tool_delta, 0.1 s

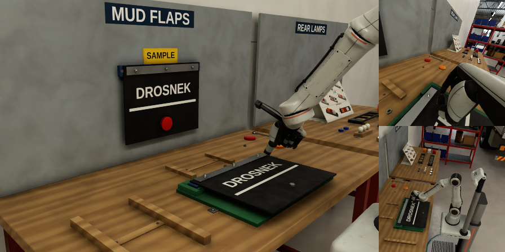R 300 383 1227, -28 88 37, 52 -19 83, 0, tips 25 50 155, 26 78 157, 9 63 92, -14 60 82, -31 58 74. Base. Camera 460, 0 23 97, 100 -1 0

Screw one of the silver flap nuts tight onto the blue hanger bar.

R530449505516491481501t500504498i500496498m500500500r500500500l500500500 B500500500
